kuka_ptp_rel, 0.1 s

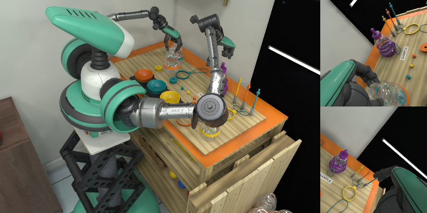R joints 115 55 -72 106 82 -96 49, 486 -198 1245, 1 0 -100, 100 1 1, 96, tips 15 -12 123, 23 106 124, 6 106 125, -10 40 67, -22 39 60. L joints 105 60 -88 101 96 -63 2, 538 186 1097, 1 0 -100, -77 64 -1, 27, tips 15 -24 124, 25 -65 125, 6 -67 125, -10 -43 56, -22 -42 51. Torso joints 277. Base. Camera -295 -858 1848, 44 61 -66, 82 -57 2

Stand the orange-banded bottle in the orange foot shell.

L: PTP_REL {A1 0.06, A2 4.52, A3 0.89, A4 4.17, A5 0.59, A6 -0.85, A7 -0.52}
L: GRIP(12.0)
